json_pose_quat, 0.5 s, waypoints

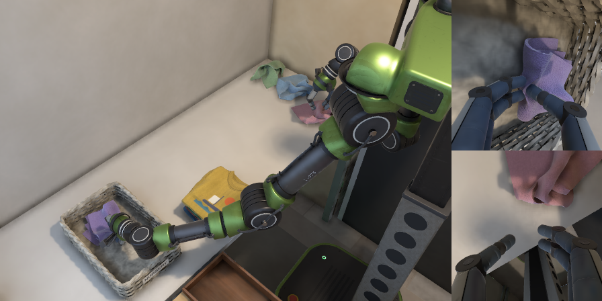R 397 -280 963, 0 0 -100, -56 -83 0, 32, tips 0 -25 146, 12 24 147, -12 24 147. L 635 595 860, 59 -4 -81, 81 -5 59, 0, tips 0 8 142, 12 -9 144, -12 -9 145. Base. Camera -140 978 2050, 44 -54 -72, -77 -64 1
{"right": {"position": [0.397, -0.280, 0.963], "rotation": [0.002, 0.957, -0.291, -0.001], "gripper": 0.032, "thumb": [0.000, -0.025, 0.146], "index": [0.012, 0.024, 0.147], "middle": [-0.012, 0.024, 0.147]}, "left": {"position": [0.635, 0.595, 0.860], "rotation": [0.227, 0.695, 0.649, 0.210], "gripper": 0.000, "thumb": [0.000, 0.008, 0.142], "index": [0.012, -0.009, 0.144], "middle": [-0.012, -0.009, 0.145]}, "base": [0.000, 0.000, 0.000]}

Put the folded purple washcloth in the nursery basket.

{"left": {"position": [0.631, 0.595, 0.861], "rotation": [0.229, 0.694, 0.649, 0.210], "thumb": [0.000, 0.006, 0.142], "index": [0.012, -0.007, 0.145], "middle": [-0.012, -0.007, 0.144]}}
